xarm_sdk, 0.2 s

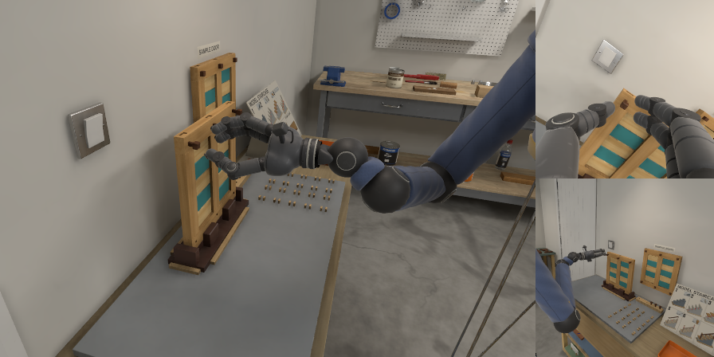R 774 7 352, 100 2 -4, 3 -85 52, 31, tips 0 -27 177, 15 25 178, -15 26 178. Base. Camera 492 643 637, 23 -85 -46, -96 -28 4
arm.set_servo_cartesian([773.9, 7.2, 352.5, 94.3, -58.3, 87.3])
arm.set_gripper_position(171)
arm.move_thumb(0.0, -27.4, 176.5)
arm.move_index(15.2, 25.4, 177.7)
arm.move_middle(-15.2, 25.8, 177.6)
base.move(0.0, 0.0, 0.0)

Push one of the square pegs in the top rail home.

arm.set_servo_cartesian([771.1, 4.5, 360.8, 102.9, -57.1, 87.5])
arm.set_gripper_position(317)
arm.move_thumb(0.0, -40.3, 176.4)
arm.move_index(15.2, 38.7, 177.7)
arm.move_middle(-15.2, 38.9, 178.2)
base.move(0.0, 0.1, 0.0)
